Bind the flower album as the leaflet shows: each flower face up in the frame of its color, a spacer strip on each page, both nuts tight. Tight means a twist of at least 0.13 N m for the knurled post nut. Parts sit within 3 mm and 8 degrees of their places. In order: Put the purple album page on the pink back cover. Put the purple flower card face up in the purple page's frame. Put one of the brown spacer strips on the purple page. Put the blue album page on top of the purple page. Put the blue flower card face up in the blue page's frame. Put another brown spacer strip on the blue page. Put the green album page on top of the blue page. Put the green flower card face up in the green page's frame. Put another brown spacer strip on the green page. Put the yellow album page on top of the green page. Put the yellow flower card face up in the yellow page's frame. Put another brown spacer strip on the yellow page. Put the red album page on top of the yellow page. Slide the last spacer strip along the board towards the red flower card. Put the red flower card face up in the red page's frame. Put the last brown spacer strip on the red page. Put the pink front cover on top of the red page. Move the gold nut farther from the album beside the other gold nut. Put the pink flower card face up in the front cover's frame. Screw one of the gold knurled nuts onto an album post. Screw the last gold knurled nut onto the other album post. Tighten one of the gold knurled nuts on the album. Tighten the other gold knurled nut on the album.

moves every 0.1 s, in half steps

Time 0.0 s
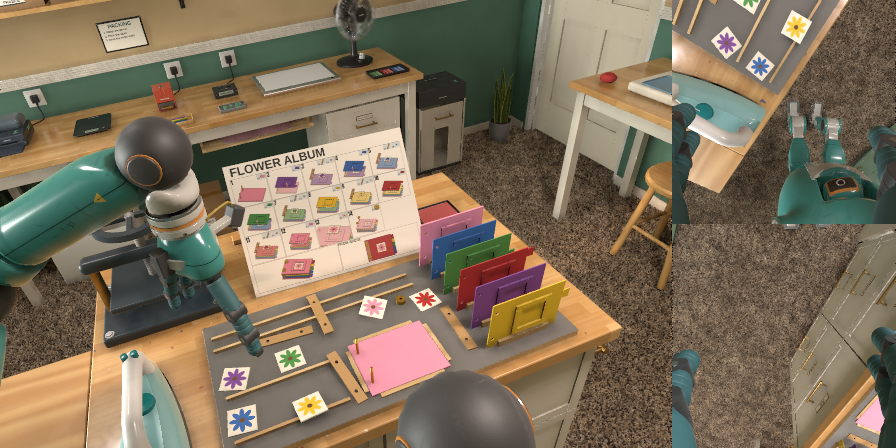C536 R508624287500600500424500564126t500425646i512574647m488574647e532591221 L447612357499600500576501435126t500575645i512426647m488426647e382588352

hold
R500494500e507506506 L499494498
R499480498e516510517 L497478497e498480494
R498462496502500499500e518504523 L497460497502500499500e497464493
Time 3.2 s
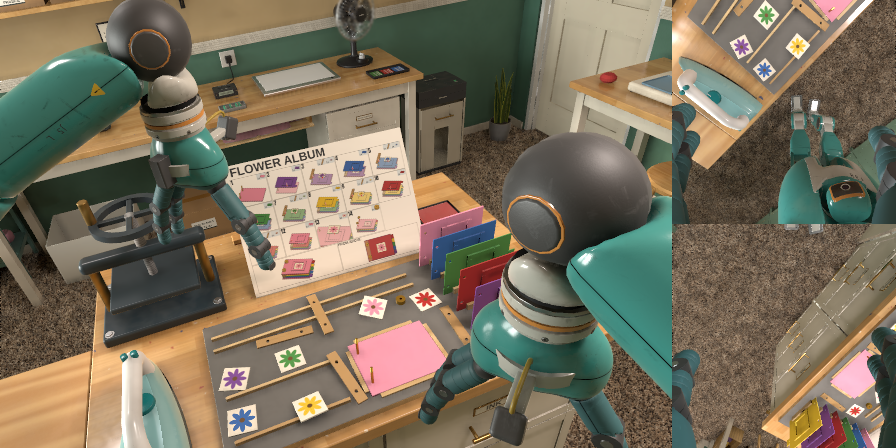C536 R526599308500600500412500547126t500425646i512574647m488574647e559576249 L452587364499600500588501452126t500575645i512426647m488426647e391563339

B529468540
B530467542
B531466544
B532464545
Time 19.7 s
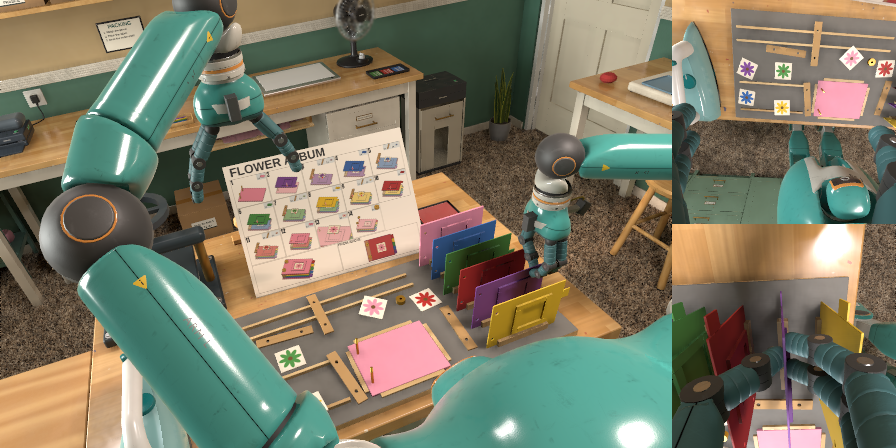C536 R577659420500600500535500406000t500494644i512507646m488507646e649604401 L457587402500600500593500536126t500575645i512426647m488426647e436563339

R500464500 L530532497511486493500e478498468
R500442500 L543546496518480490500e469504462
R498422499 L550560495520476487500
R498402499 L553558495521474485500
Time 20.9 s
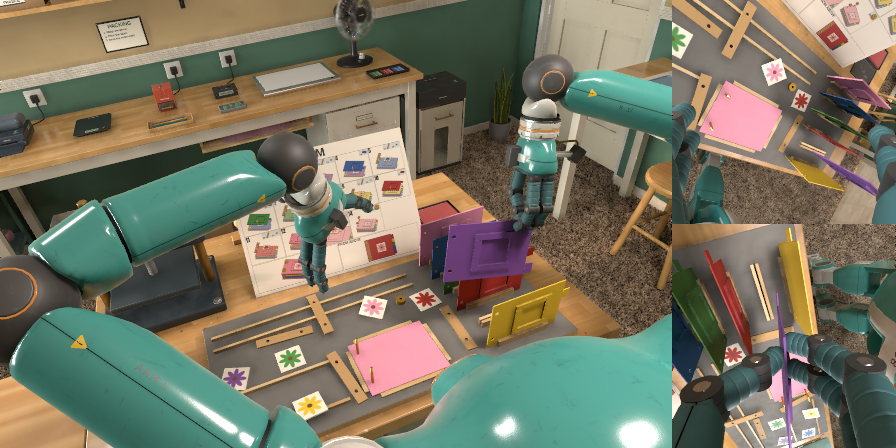C536 R564630417490597476515478404000t500494644i512507646m488507646e637597407 L489622400521587544556452567126t500575645i512426647m488426647e422571324

R452504490470522507500 L554558496517478475500
R452502490469522504500 L553560495515478476500
R452502490467522503500 L545548495513482480500
R452502490467522503500 L531534496509488485500e505508522
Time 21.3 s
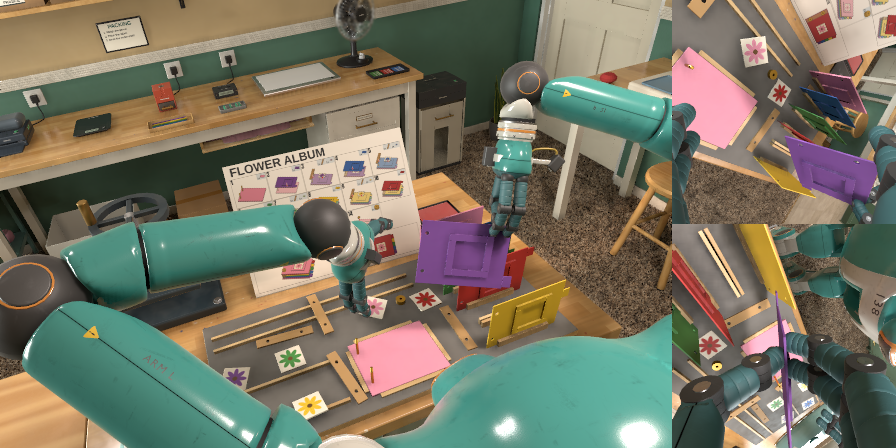C536 R554630414482588457500456410000t500494644i512507646m488507646e631600412 L500634399527577557537437568126t500575645i512426647m488426647e422574329

R452504490468522502500e475512518 L517518499505494491500
R452504490468520499500
R452502490469520500500 L500494500503498499500
R452520490465518500500
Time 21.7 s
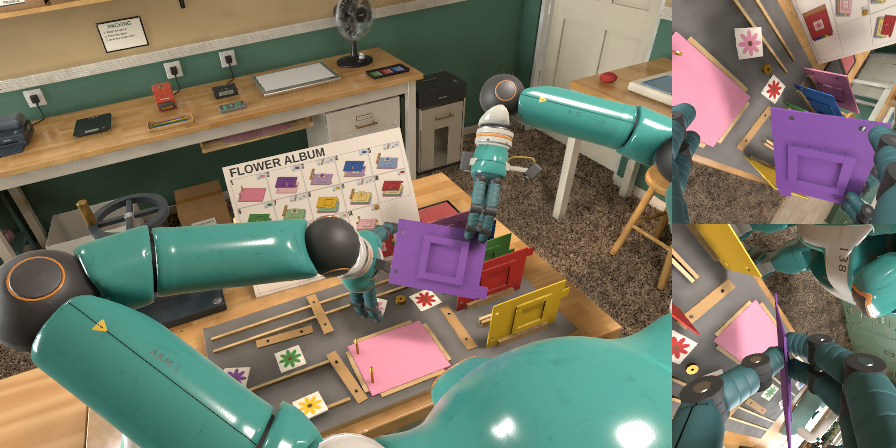C536 R543631412474576441487437424000t500494644i512507646m488507646e625604415 L503636399528575560532434567126t500575645i512426647m488426647e422574330

R454530491466516498500 L500502500
R454532491466516498500
R461528490472514497500
R472522492480510497500
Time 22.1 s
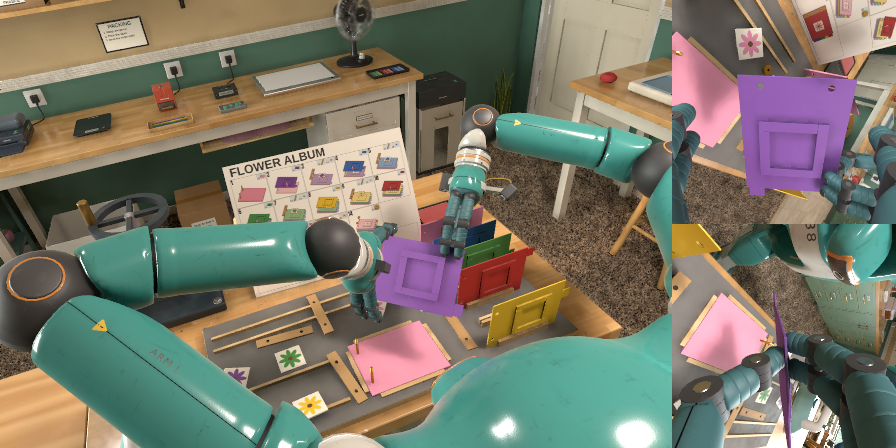C536 R534637409468561427477421443000t500494644i512507646m488507646e619611418 L503636399528575560532434568126t500575645i512426647m488426647e422574331

R484510495490506501500
hold
hold
R502500501500500500500 L504510509498500499500
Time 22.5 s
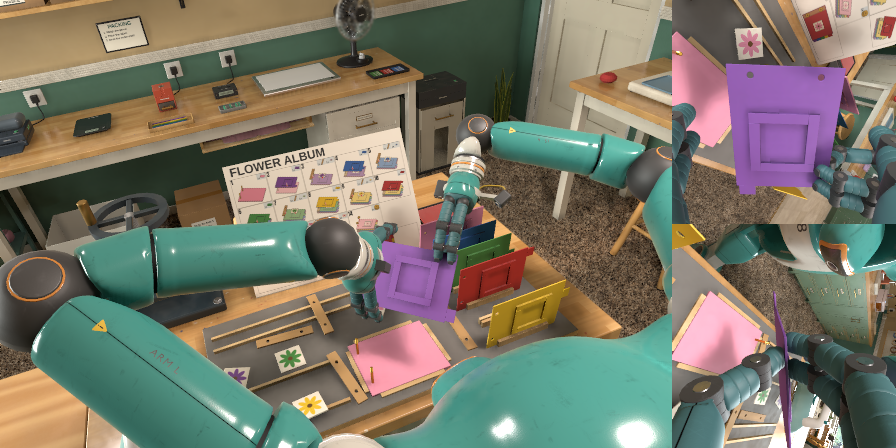C536 R532638408466558426476418448000t500494644i512507646m488507646e618613418 L503636399528575561532433567126t500575645i512426647m488426647e422574330

R500500500t500520488i500483491m500482491 L510522518
L515532526498500499500
L515534528499500497500
L512530526
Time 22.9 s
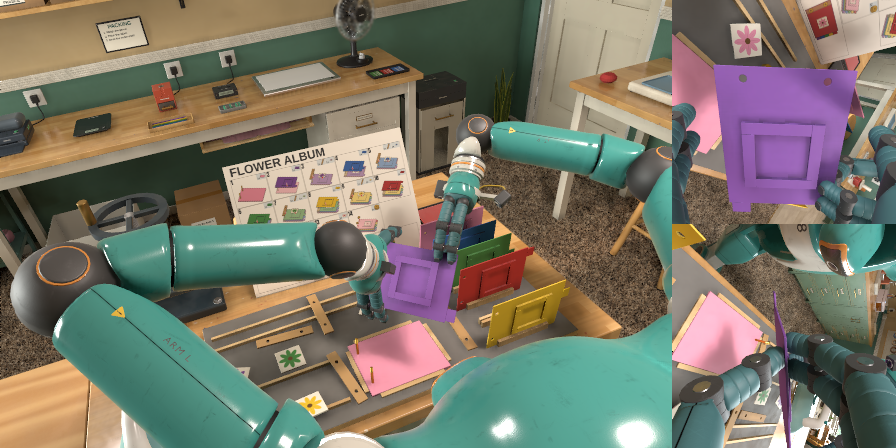C536 R532638408466558426476418448000t500494644i512507646m488507646e618613419 L505642404529575560531434568126t500575645i512426647m488426647e424577338

L509524520
L506518513
L504512509
L501506506
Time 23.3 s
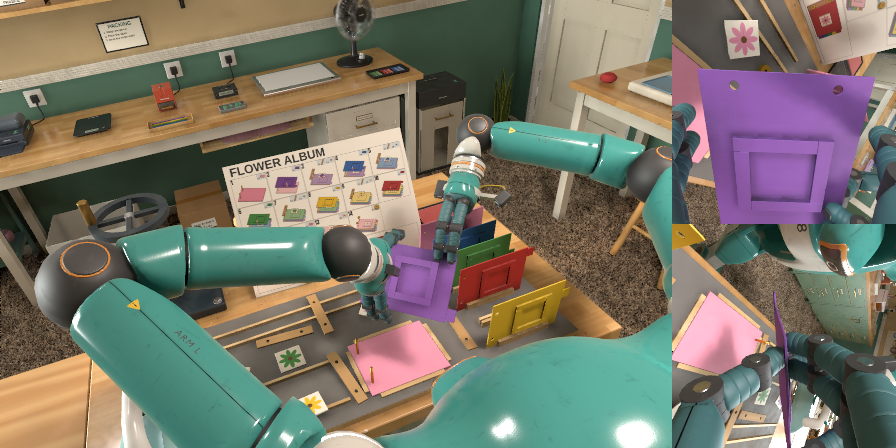C536 R532638408466558426476418448000t500494644i512507646m488507646e618613419 L507646407529575560531434568126t500575645i512426647m488426647e425580342

hold
hold
hold
Lt500492500i500509500m500509500
Lt500488500i500512500m500512500
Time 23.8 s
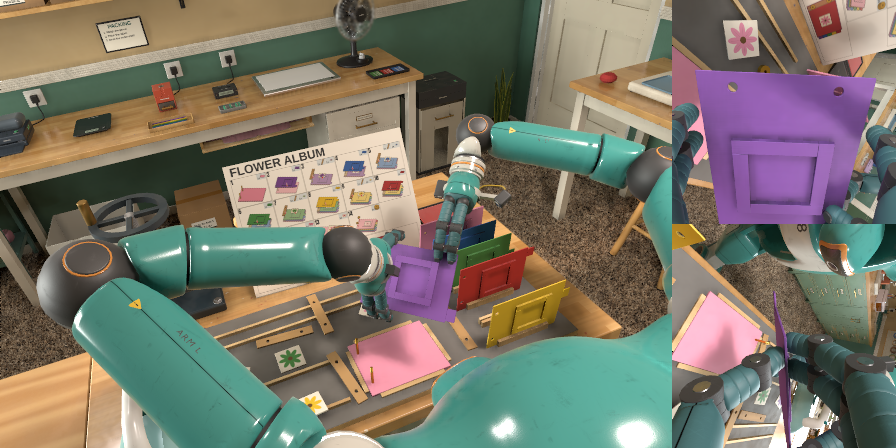C536 R532638408466558426476418448000t500494644i512507646m488507646e618613419 L507647408529575560531434568122t500571646i512431647m488431647e426580342

Lt500489500i500511500m500511500
Lt500491499i500504499m500504499
Lt500502500i500500501m500500501
Lt500499502i500503501m500503501
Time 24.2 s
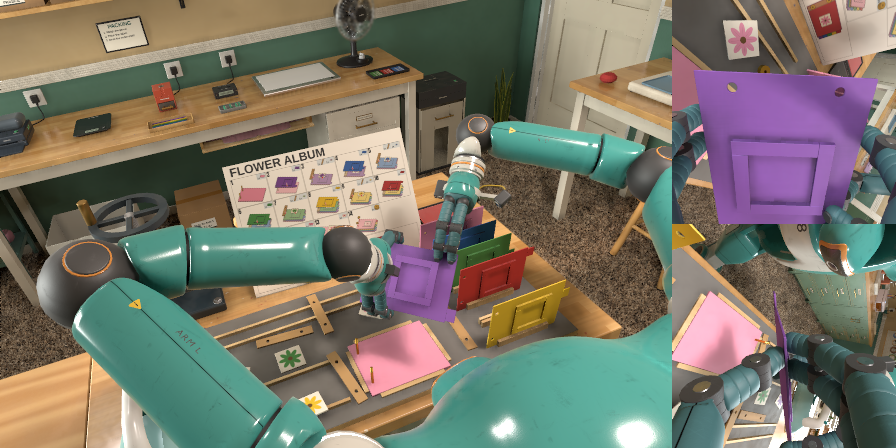C536 R532638408466558426476418448000t500494644i512507646m488507646e618613419 L507647408529575560531434568114t500566645i512435647m488435647e426580342

Lt500495503i500507502m500507502
Lt500493503
Lt500491502i500508501m500508501
Lt500491501
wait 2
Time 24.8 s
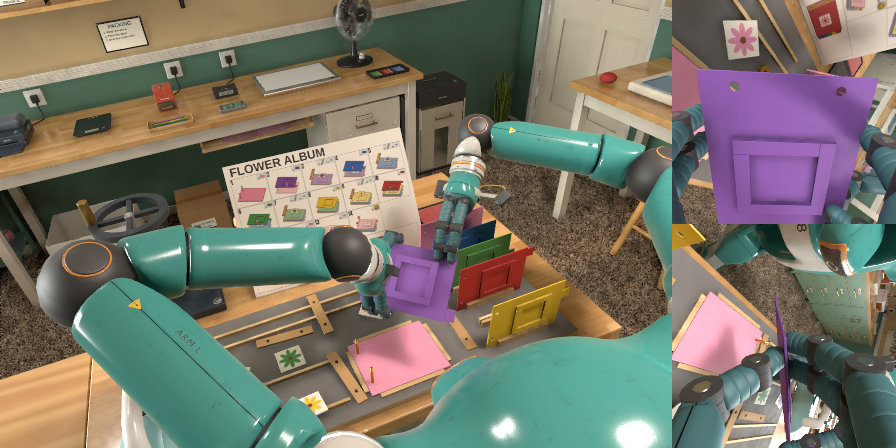C536 R532638408466558426476418448000t500494644i512507646m488507646e618613419 L507647408529575560531434568111t500566646i512438647m488438647e426580342

hold
Rt500510495i500491496m500491496
Rt500499500i500499500m500499500
Rt500499500i500502500m500501500
Rt500498500i500503500m500503500
Rt500497500i500504500m500504500
Rt500492500i500508500m500508500
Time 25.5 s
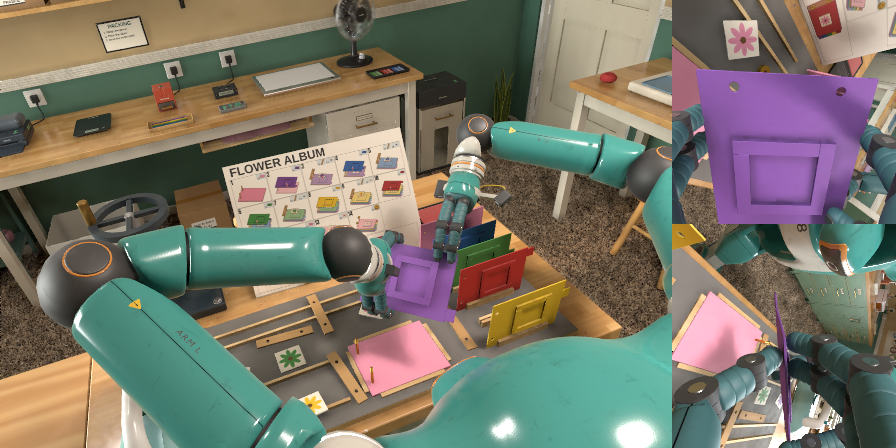C536 R532638408466558426476418448004t500490645i512510646m488510646e618613419 L507647408529575560531434568111t500566646i512438647m488438647e426580342

Rt500490500i500509500m500509500
hold
hold
hold
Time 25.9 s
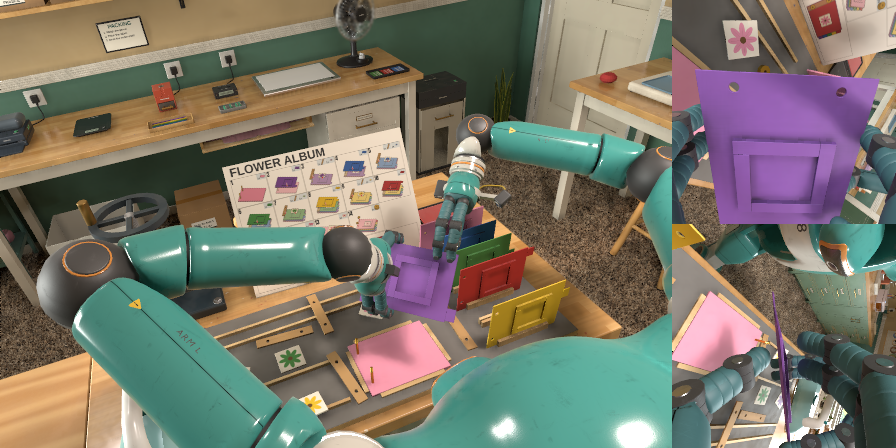C536 R532638408466558426476418448020t500481645i512518646m488518646e618613419 L507647408529575560531434568111t500566646i512438647m488438647e426580342

R501496506t500499501
R506490513
R513484525503498499500 L499502497496498500500
R520482536507496500500 L500508496491494499500e507492504
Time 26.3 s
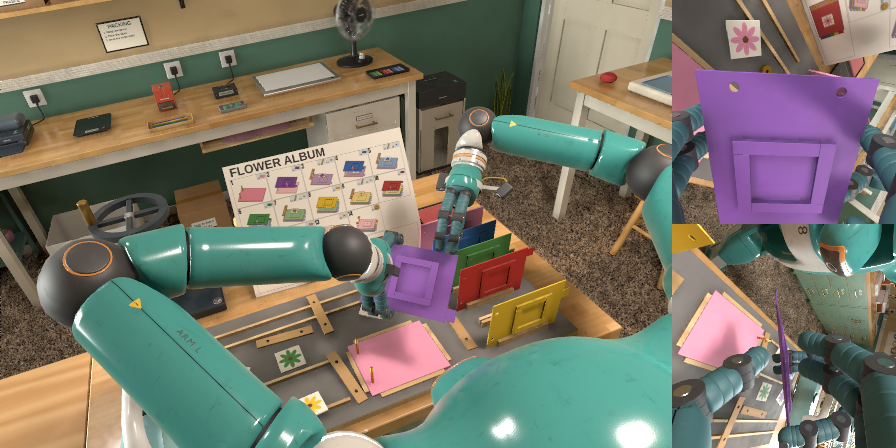C536 R534635412467559426476419446021t500480646i512519646m488518646e618612419 L507647407528576559530435570111t500566646i512438647m488438647e426580342

R525488543515492502500 L500514493487490499500e512488507
R528498546526488504500 L497522489478484498500
R528508546533486504500 L497528486473480498500
R528510546534484502500 L497530486472478497500
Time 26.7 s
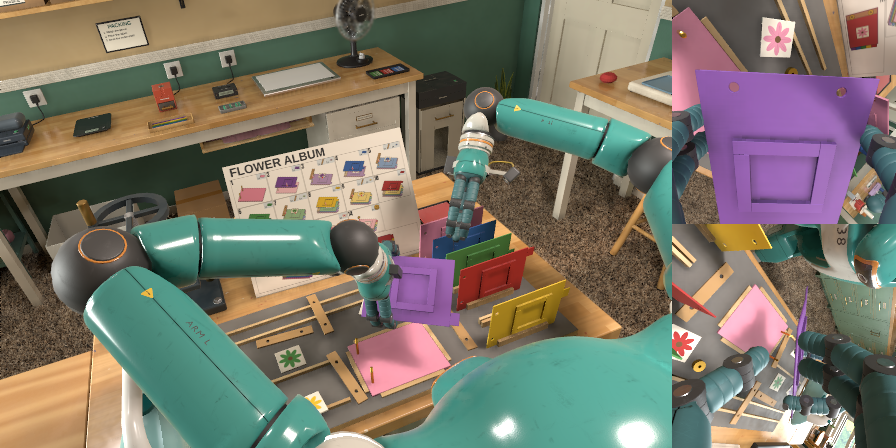C536 R540636422471571436484430430021t500480646i512519646m488518646e618608418 L506652404523584549520447583111t500566646i512438647m488438647e429579345

R529512544534482502500 L497530486471476498500
R529512544535482500500 L497530486471476501500
R531512545533480499500 L497530486473476502500
R532510543532480498500 L497530486473476502500
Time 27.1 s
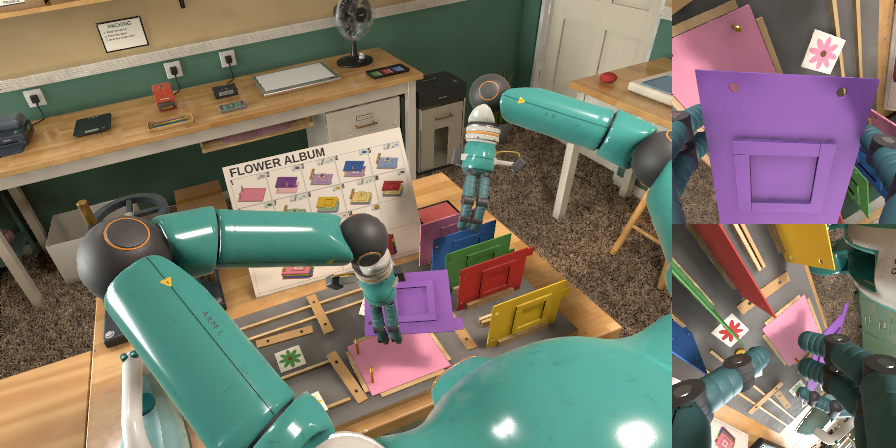C536 R546639432479585451496449414021t500480646i512519646m488518646e618605418 L505659401515593533504466594111t500566646i512438647m488438647e433579350

R529512544532480498500 L497532486473474502500
R529512544533478497500 L497530486475474503500
R529512544531478496500 L497530486475474506500e526502526
R529510541531478496500 L497530486475474506500e529500525
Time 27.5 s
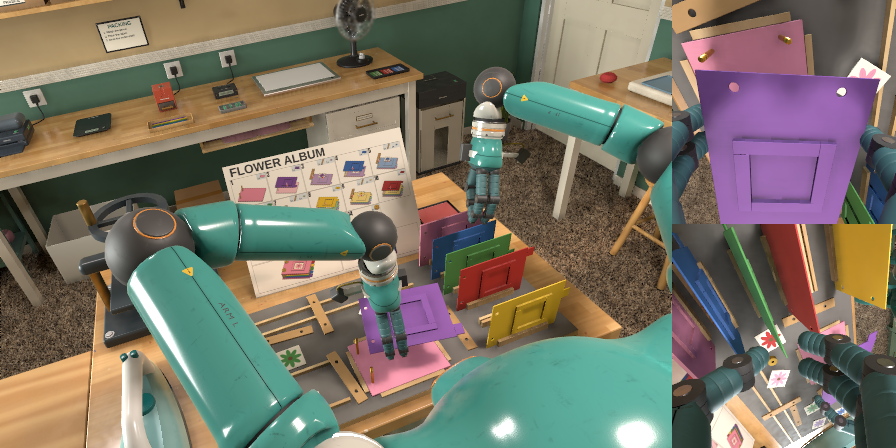C536 R553641442487594469510470405021t500480646i512519646m488518646e619603417 L504666398507598517485484598111t500566646i512438647m488438647e437581356

R530512542532478494500 L497530486477474507500e526508526
R529512544530476493500 L498530487477474507500
R529514544529476492500 L497528489479478508500
R528512543528478489500 L498520492485484505500
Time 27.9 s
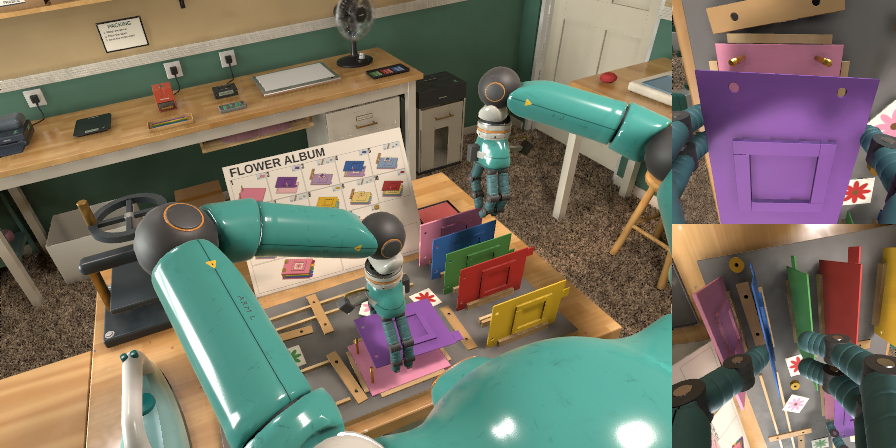C536 R559644451495599486524488404021t500480646i512519646m488518646e622602416 L504671395500600503470497595111t500566646i512438647m488438647e443583361

R525510536524480491500 L499510494493490503500
R518508525518486494500 L499504497496496502500
R512506515511492497500
hold
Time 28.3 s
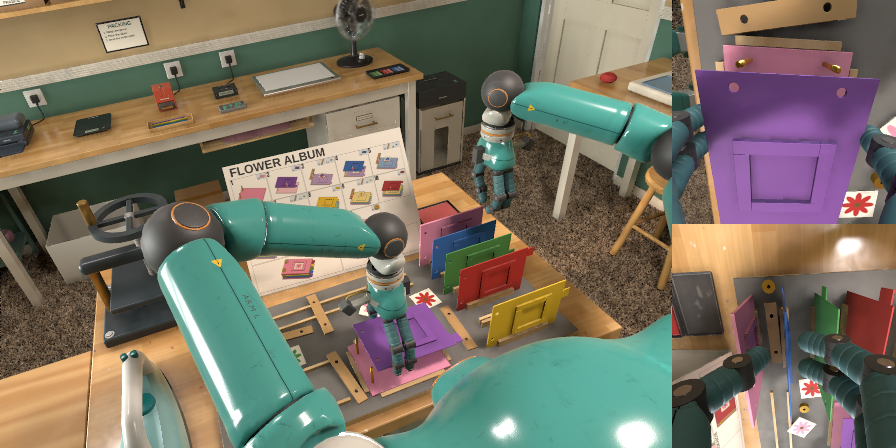C536 R563646457500600499534500406021t500480646i512519646m488518646e624602416 L503673394499600499466501594111t500566646i512438647m488438647e444584362

hold
R498500499501500498500
hold
hold
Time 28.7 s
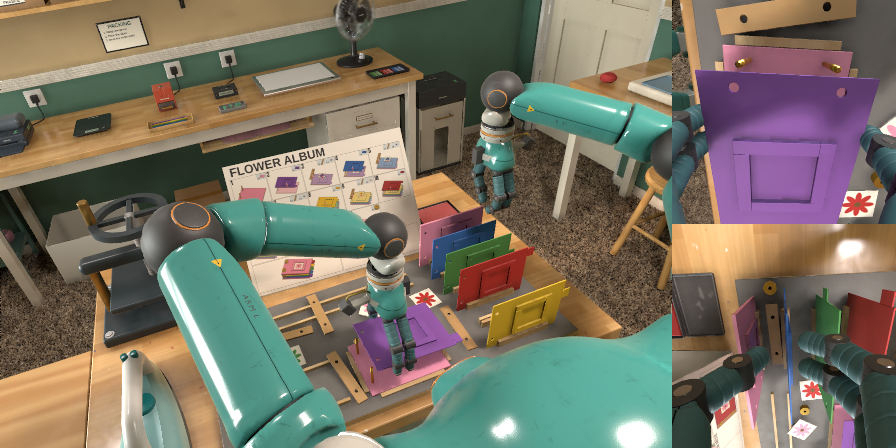C536 R563646457501600500535500406021t500480646i512519646m488518646e624602416 L503673394499600499466500594111t500566646i512438647m488438647e444584362

L492502498502500497500
L487504494505500496500
L485504493505500496500
L489504495502500497500
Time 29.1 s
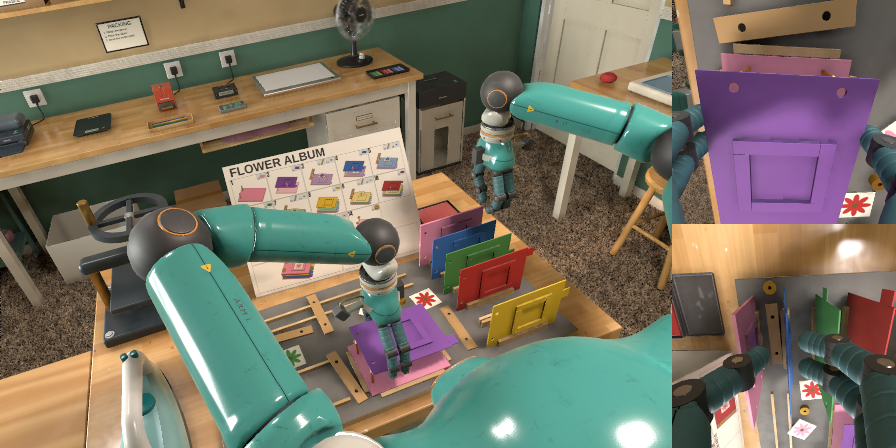C536 R563646457501600500535500406021t500480646i512519646m488518646e624602416 L501673393501600502466499594111t500566646i512438647m488438647e441584360

R502500501 L492502498502500497500
L496502500
L498504499
L498506499
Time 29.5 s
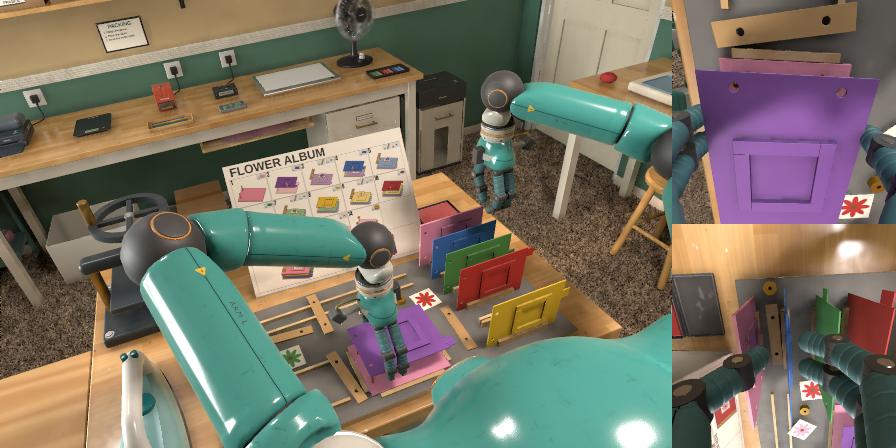C536 R563646457501600500535500406021t500480646i512519646m488518646e624602416 L500674393503600502466499594111t500566646i512438647m488438647e439585359

L500506500
L500506500
L500508500
L500510500
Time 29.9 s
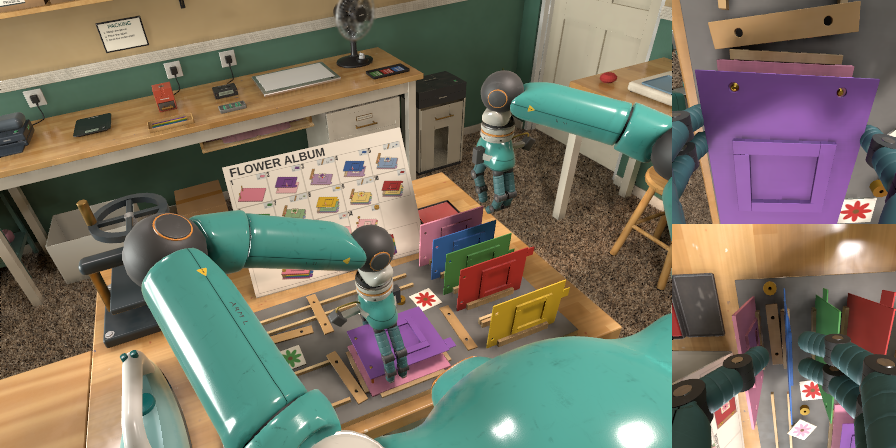C536 R563646457501600500535500406021t500480646i512519646m488518646e624602416 L500676393502600502466498594111t500566646i512438647m488438647e439586359

L500518500
L500524500
L500528500
L500526500
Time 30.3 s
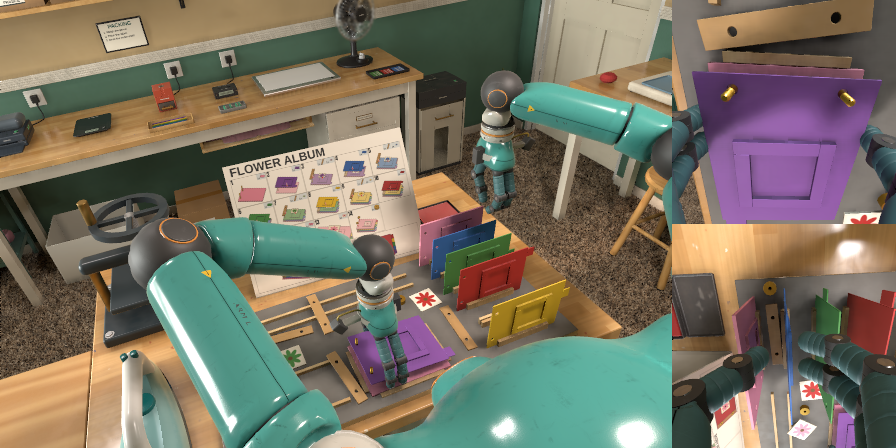C536 R563646457501600500535500406021t500480646i512519646m488518646e624602416 L500680393502600502466499594111t500566646i512438647m488438647e439588361

L500516500
hold
hold
Lt500494501i500505501m500506501
Lt500498500i500502500m500502500
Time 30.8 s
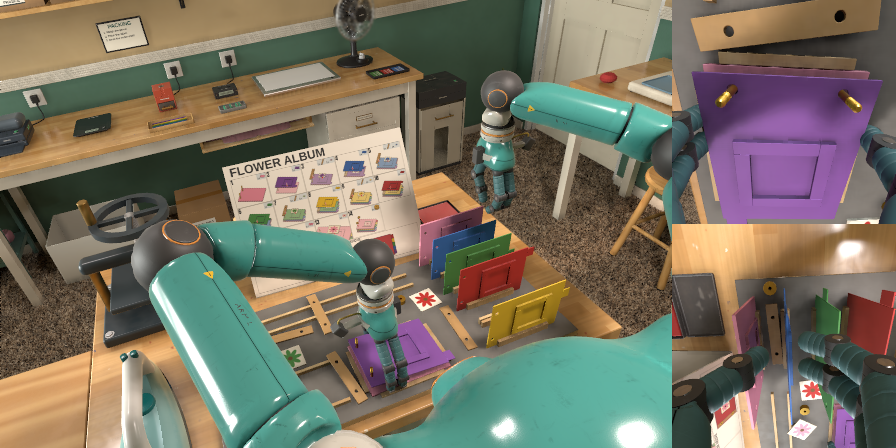C536 R563646457501600500535500406021t500480646i512519646m488518646e624602416 L500682393502600502466499594111t500566646i512438647m488438647e440589361

Lt500501500i500499500m500499500
Lt500502500i500497500m500497500
Lt500503500i500496500m500496500
Lt500504500i500496500m500496500
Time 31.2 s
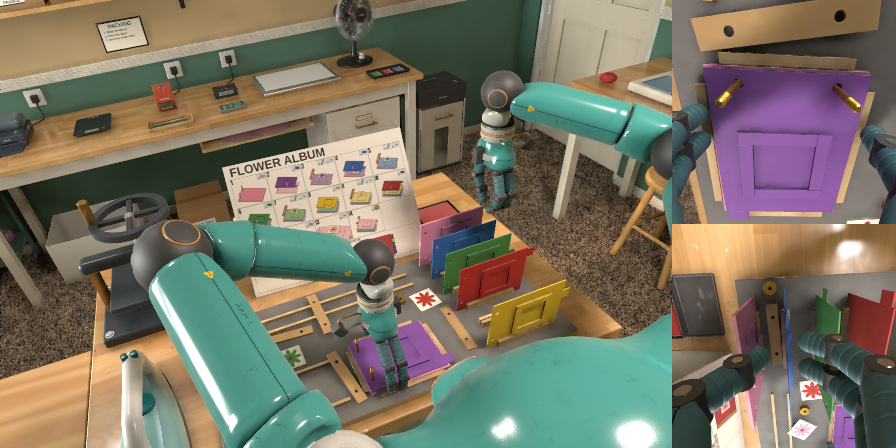C536 R563646457501600500535500406021t500480646i512519646m488518646e624602416 L500682393502600502466498594118t500569645i512435647m488434647e439589361

Lt500506500i500492500m500493500
Lm500494500
hold
hold
L500498500
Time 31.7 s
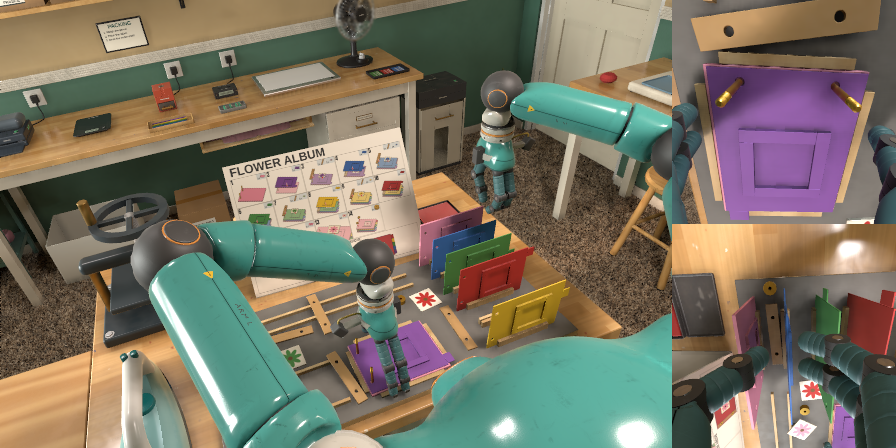C536 R563646457501600500535500406021t500480646i512519646m488518646e624602416 L500682393502600502466499594126t500575645i512427646m488427646e439589361

L500476500
L500454500e499468486
L500444500
L501446498
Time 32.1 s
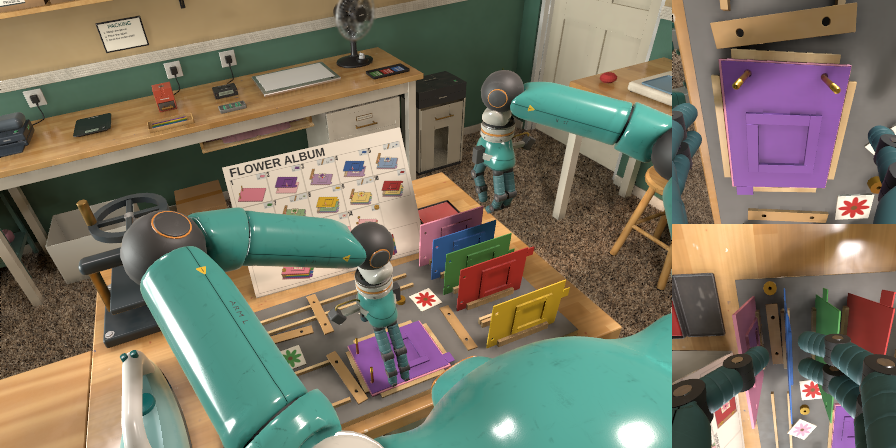C536 R563646457501600500535500406021t500480646i512519646m488518646e624602415 L500673393503600503466498594126t500575645i512427647m488427646e439584359

L501466498
hold
hold
hold
L493500500500506500500t500495500i500504500m500505500
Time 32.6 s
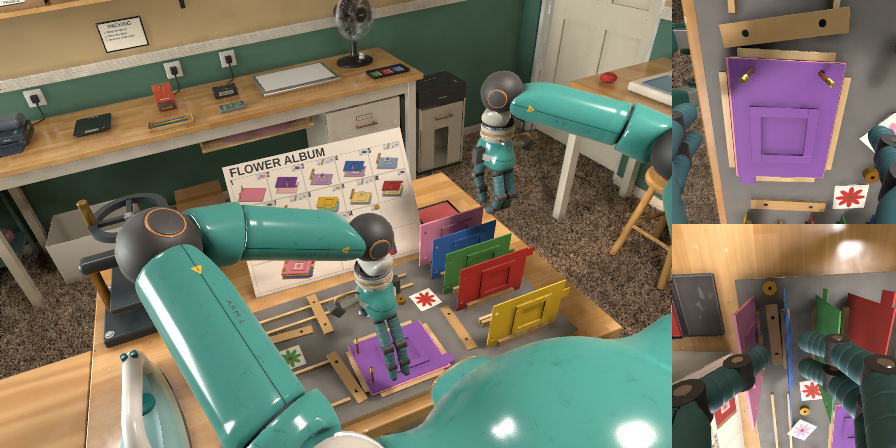C536 R563646457501600500535500406021t500480646i512519646m488518646e624602416 L500670393502600502466499594126t500575645i512427647m488427646e439582358

L483502501500514500500t500487500i500512500m500512500
L469504500502524501500i500512500m500512500
L458504500501532503500t500490500i500511500m500511500
L453506499501536503500t500493500i500511500m500511500
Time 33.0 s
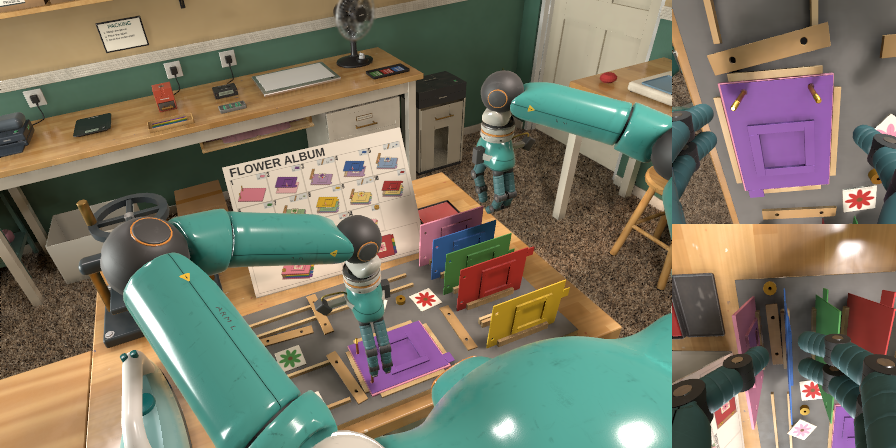C536 R563646457501600500535500406021t500480646i512519646m488518646e624602415 L494670393502600502482498598104t500562646i512440647m488440647e434584355

L453506499501538503500t500494500i500511500m500512500
L452504498499538502500t500495500i500511500m500512500
L453504499499538502500t500494500i500511497m500512496
L453506499501538503500t500493500i500511493m500512491
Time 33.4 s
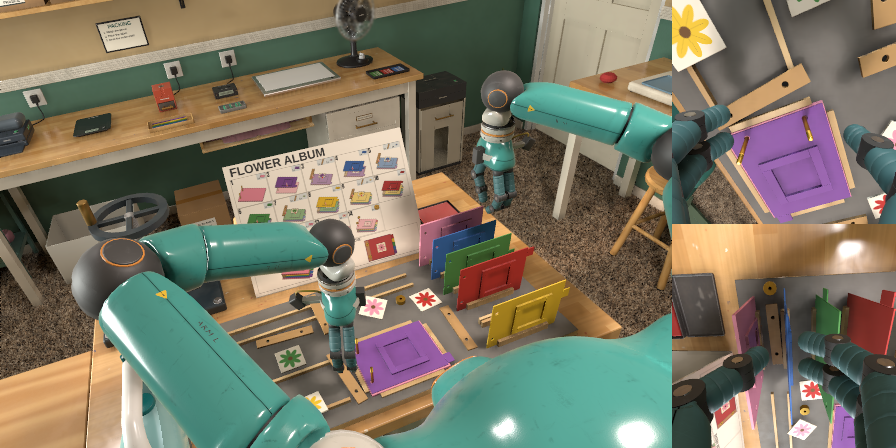C536 R563646457501600500535500406021t500480646i512519646m488518646e624602415 L485671393502600502507498600086t500555646i512452647m488453647e428586349

L453506499501538503500t500491500i500512487m500508491
L453504499501538503500t500491497i500505493m500504493e479502473
L453504499499536502500t500491493i500504493m500503493
L453504499499536502500t500491490m500503496
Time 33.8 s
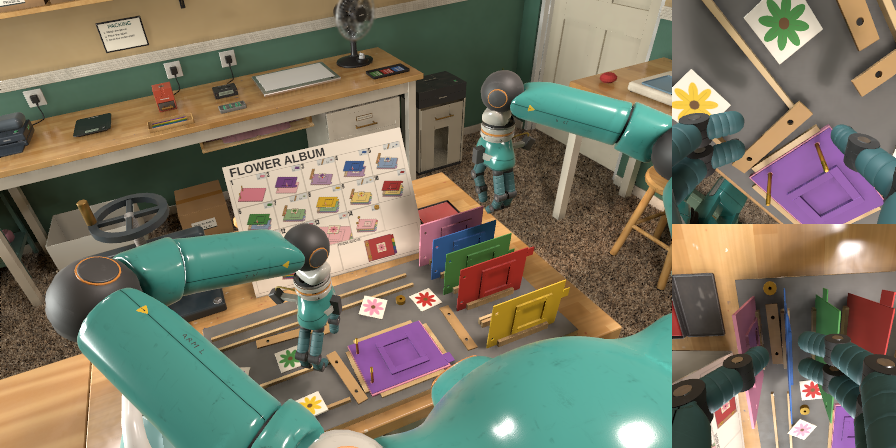C536 R563646457501600500535500406021t500480646i512519646m488518646e624601415 L475672392501600502535498594064t500545644i512464636m488464637e423588343

L453508499499538502500t500495493
L453506499501538503500t500496494m500500499
L453504499501538503500t500497495
L453504499500538500500t500498501i500502500m500502500
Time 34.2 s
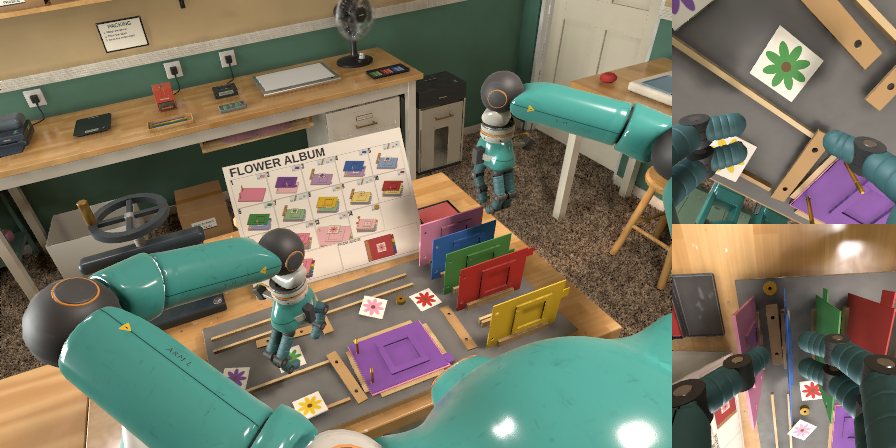C536 R563646457501600500535500406021t500480646i512519646m488518646e624602415 L465674392500600501559499581053t500537635i512466633m488466633e419590338

L453506499500538500500t500501502i500500499m500499500
L453506499499538502500t500499500i500501500m500501500
L453504499501538503500t500499497i500499500m500499500
L454504498499538502500
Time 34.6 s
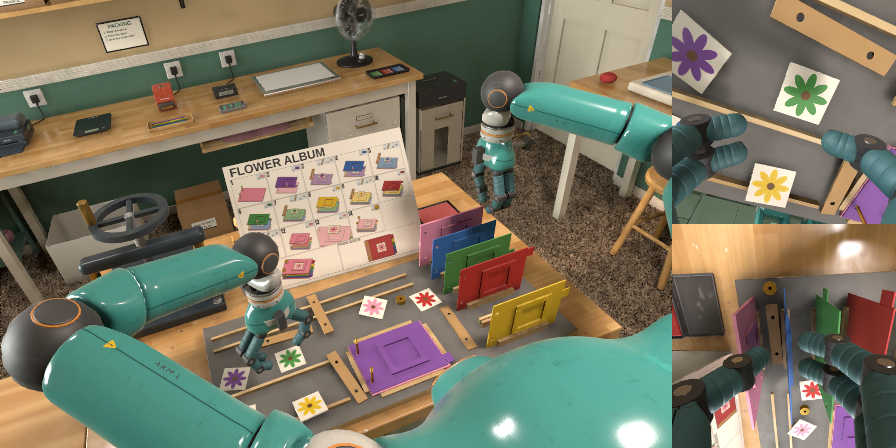C536 R563646457501600500535500406021t500480646i512519646m488518646e624602415 L454675392500600501582499558051t500535634i512467633m488467633e415592333

L453504499499538502500t500500498e491500480
L453506499499538502500
L453506499499538502500
L453506499499538502500
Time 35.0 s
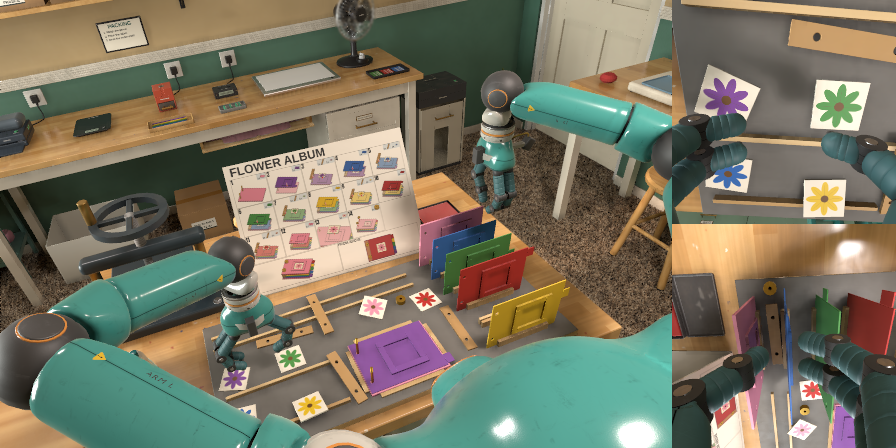C536 R563646457501600500535500406021t500480646i512519646m488518646e624602415 L444676392500600500595500532051t500535632i512466633m488466633e413593329

L453504499499538502500
L454504498499538502500
L456504499500534500500
L465504500502528501500
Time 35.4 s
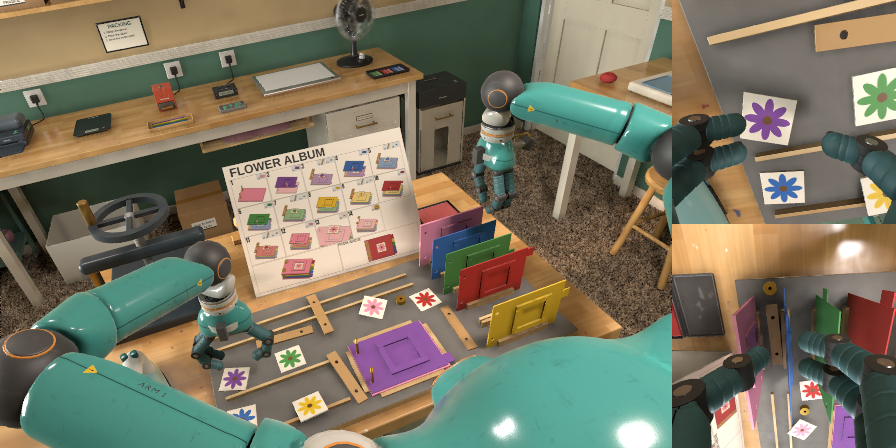C536 R563646457501600500535500406021t500480646i512519646m488518646e624602415 L434677392499600499600501505051t500535632i512466633m488466633e411595325

L477502500502518501500
L489502498499510502500
hold
L500500500500500500500
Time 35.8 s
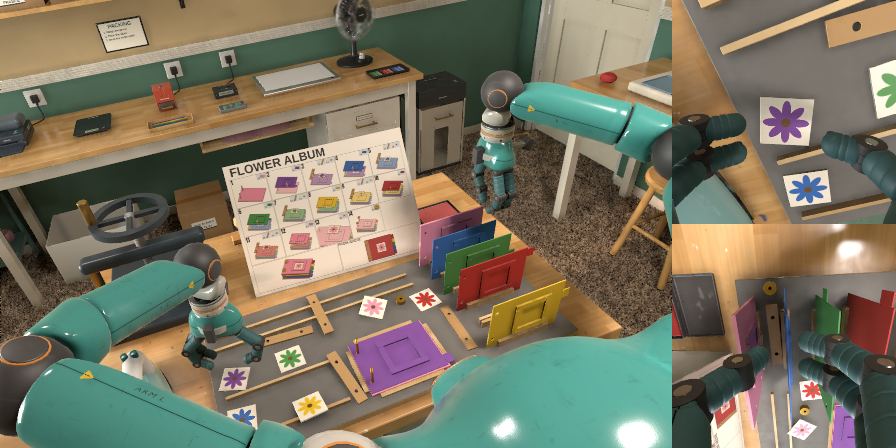C536 R563646457501600500535500406021t500480646i512519646m488518646e624602415 L431677391499600499600501496051t500535632i512466633m488466633e411595324

hold
L500502500
L502512501
L502522501
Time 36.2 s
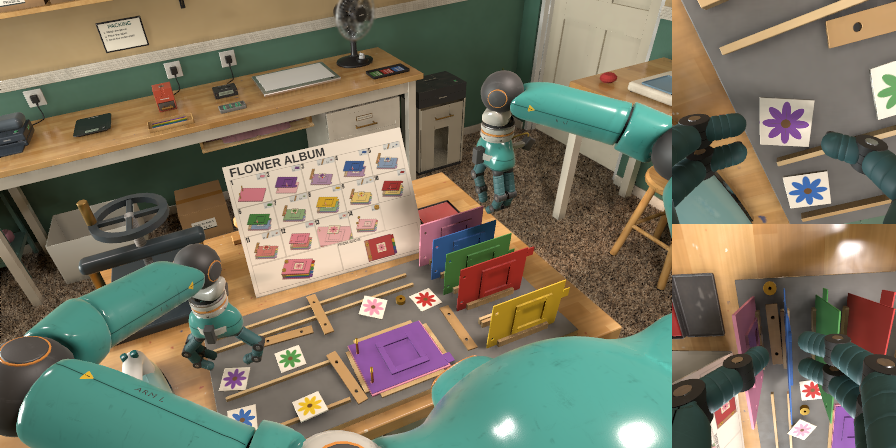C536 R563646457501600500535500406021t500480646i512519646m488518646e624602415 L431678391499600500600501496051t500535632i512466633m488466633e411596324

L502532501
L502538501e502510513
L502536501
L499526502
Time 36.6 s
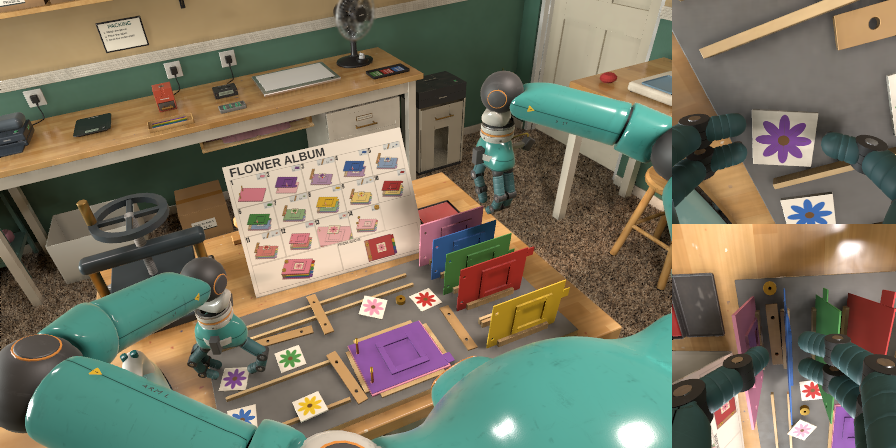C536 R563646457501600500535500406021t500480646i512519646m488518646e624602416 L432685392499600499600501496051t500535632i512466633m488466633e411598327

R500498500 L498516499
L500510500
hold
hold
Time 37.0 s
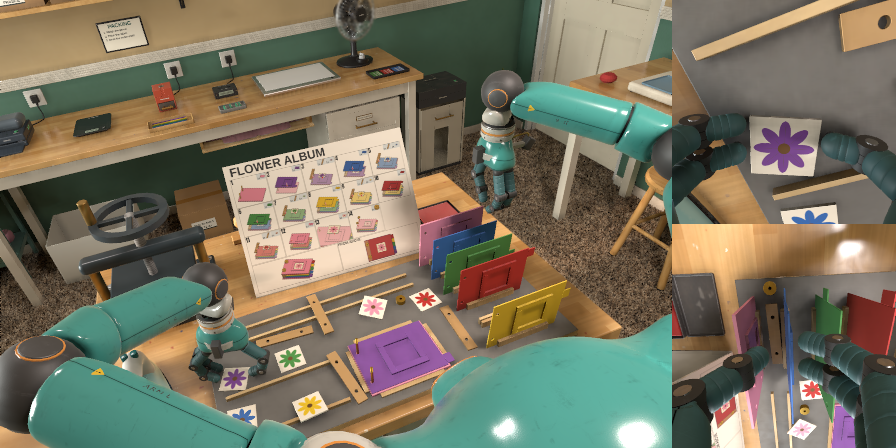C536 R563645457501600500535500406021t500480646i512519646m488518646e624602415 L431688392499600500600501497051t500535631i512466633m488466633e411599327

hold
Lt500500501
hold
Li500501499m500502499
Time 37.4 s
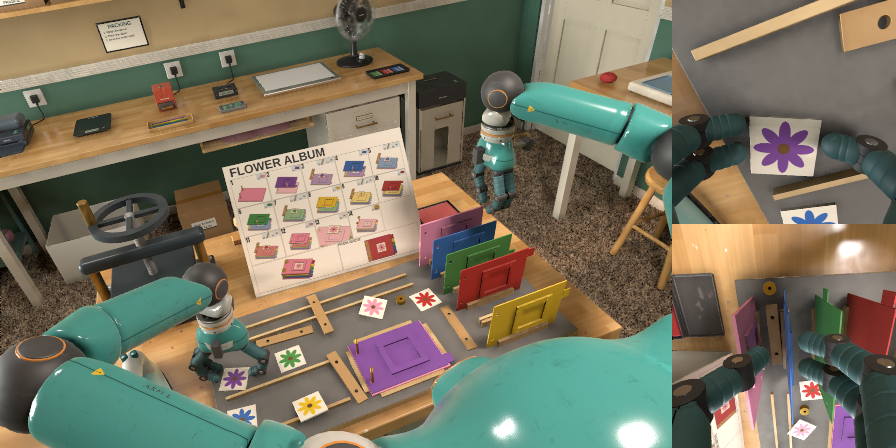C536 R563646457501600500535500406021t500480646i512519646m488518646e624602415 L431688392499600500600501496051t500535631i512466633m488466633e411599327

Lt500495499i500505498m500506498
Lt500495498
Li500504499
Li500506499m500505499
Lt500501501i500502499m500502499
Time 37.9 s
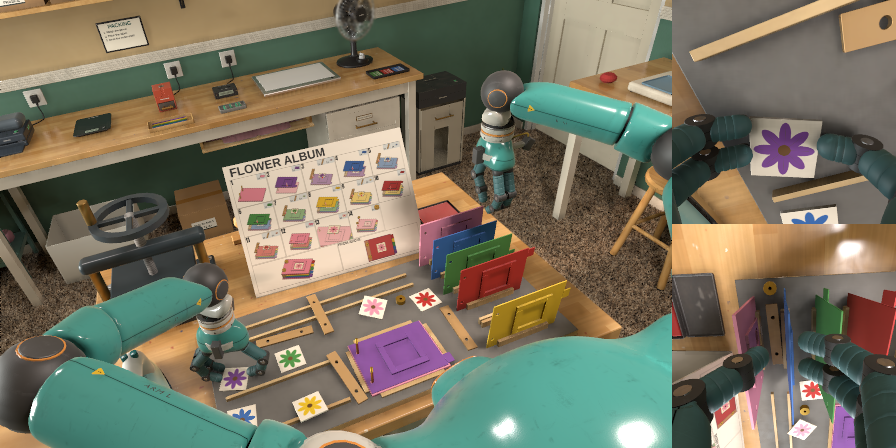C536 R563646457501600500535500406021t500480646i512519646m488518646e624602415 L431688392499600500600501496043t500532630i512472631m488472631e411599327

Lt500499501i500502499m500503499
Lm500501499
Lt500497499i500502500m500502500
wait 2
R500514500 L500498500
R501530498499500502500 L500494500
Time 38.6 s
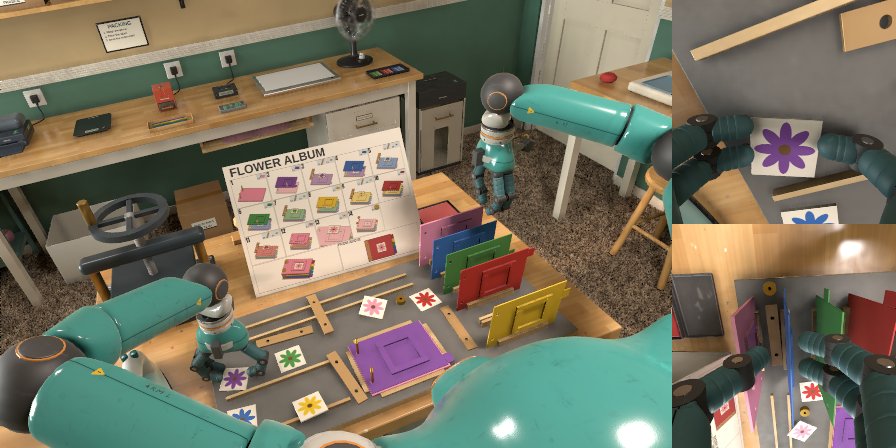C536 R563648457501600500535500406021t500480646i512519646m488518646e624602415 L431688392499600500600501496043t500532630i512472631m488472631e411599327

R503544499 L500484500t500496498i500504499m500504499
R503548499 L503470499
R502544501 L504448500500498500500
R500534500 L511432502
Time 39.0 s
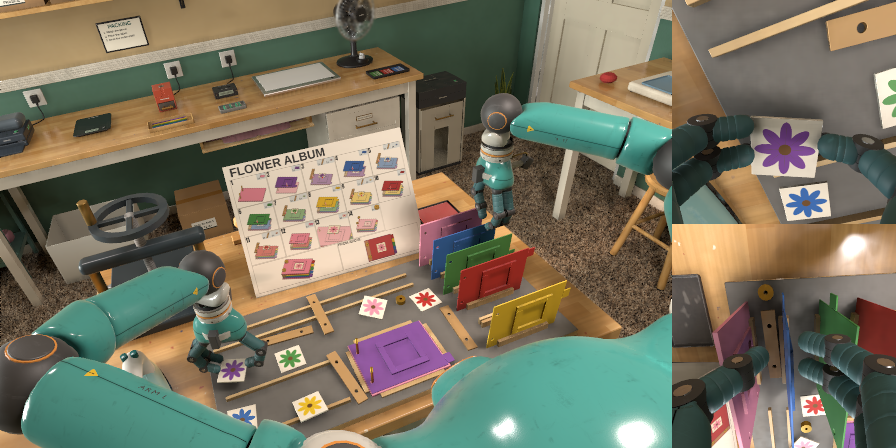C536 R564657457500600500535500406021t500480646i512519646m488518646e626606415 L432679392499600500600501497043t500532630i512472631m488472631e411597325

R500522500 L540442504500494500500
R500514500 L571462506500490500500e517476527
R500508500 L595482509500486500500
L609494510500484500500
